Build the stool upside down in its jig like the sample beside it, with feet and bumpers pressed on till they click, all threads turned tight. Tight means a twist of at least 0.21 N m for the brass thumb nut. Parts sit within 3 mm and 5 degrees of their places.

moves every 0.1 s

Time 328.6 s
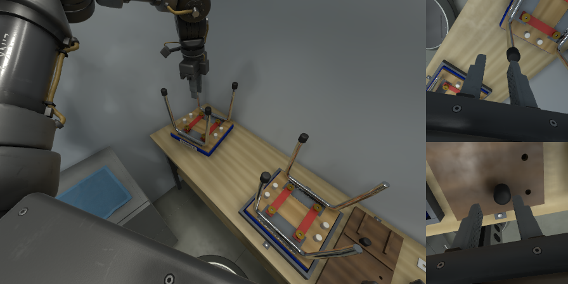C549 R603672240500600500569500428040e653569219 L482590383500600500534500594029e436508342

R501512492
R500504498
hold
hold
R500500500
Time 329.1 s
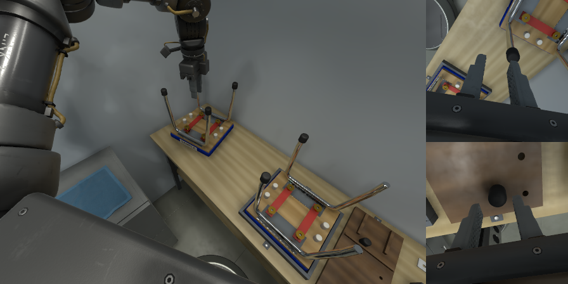C549 R604674239500600500569500428040e653570216 L482590383500600500534500594029e436508341

hold
R500501500
R500506500
R499512500
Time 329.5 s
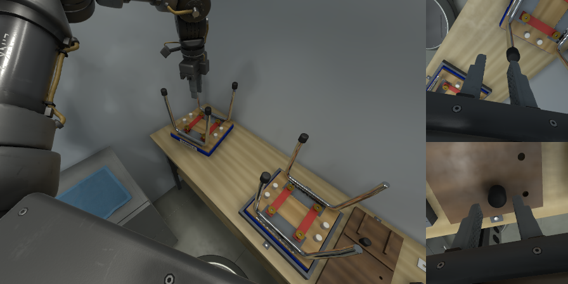C549 R604675239500600500569500428040e653571217 L482590383500600500534500594029e436508342

R499518499
R500521499
R500518500
R500514500
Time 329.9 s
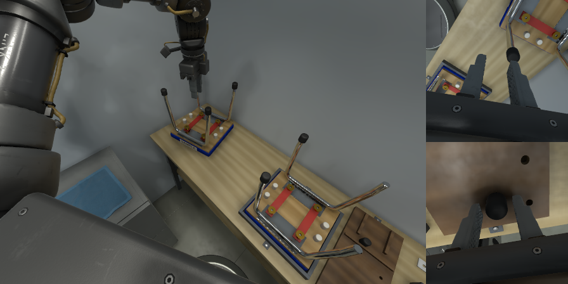C549 R603683239500600500569500428040e652575218 L482590383500600500534500594029e436508342

R499507500501501499500
hold
R500500500500500500500
R500500500500500500460
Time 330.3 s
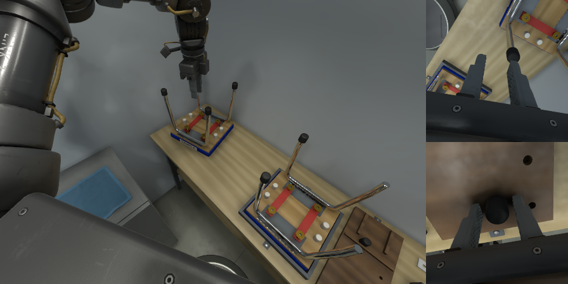C549 R603685239500600500569500427040e652577218 L482590383500600500534500594029e436508342

R500500500500500500500
hold
hold
hold
